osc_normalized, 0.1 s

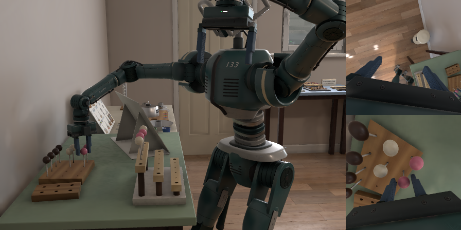R 484 -436 94, 0 0 -100, -100 -8 0, 40. L 451 352 508, 20 8 -98, 42 -91 1, 110. Base. Camera 1102 1010 567, -59 -78 -21, -80 60 -2

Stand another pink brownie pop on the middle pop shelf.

[0.000, 0.000, 0.000, 0.000, 0.000, 0.000, 0.51, 0.000, 0.000, 0.000, 0.000, 0.000, 0.000, -1.00, 0.000, 0.000, 0.000]
